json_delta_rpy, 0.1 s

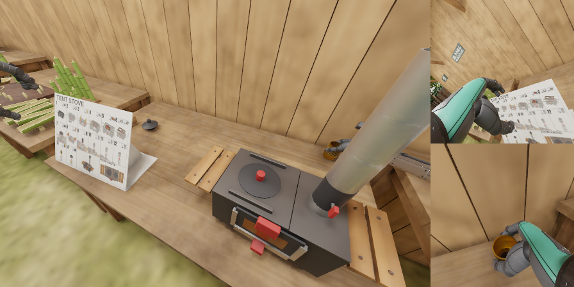R 715 -576 58, 60 36 -72, 50 -86 -1, 40, tips 14 18 124, 24 68 125, 7 76 125, -10 42 56, -22 42 51. L 558 418 376, 47 -1 -88, -88 0 -47, 66, tips 15 -6 124, 24 -87 125, 6 -87 125, -10 -40 66, -22 -39 60. Base. Head -3 26. Camera 204 -5 533, 76 -4 -65, -5 -100 1

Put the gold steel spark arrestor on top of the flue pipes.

{"right": {"position": {"x": -0.3, "y": -0.1, "z": 4.6}, "grip": 0.26}}
